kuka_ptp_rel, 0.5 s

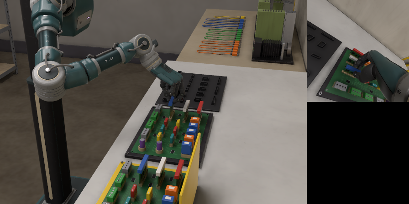R joints 34 54 -43 120 33 -76 54, 520 -186 90, 4 4 -100, 100 -5 4, 6, tips 15 34 124, 25 55 125, 6 57 125, -10 42 56, -22 42 51. Torso joints 770. Base. Camera 791 -1431 697, -24 87 -44, 96 26 0

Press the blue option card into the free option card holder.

PTP_REL {A1 -1.67, A2 0.21, A3 0.33, A4 -0.12, A5 -1.48, A6 1.76, A7 1.72}
GRIP(0.0)
SET_thumb({thumb_x 1.9, thumb_y 0.1, thumb_z 0.1})
SET_index({index_x -1.0, index_y -1.2, index_z -0.7})
SET_little({little_x -0.6, little_y 0.5, little_z -1.4})
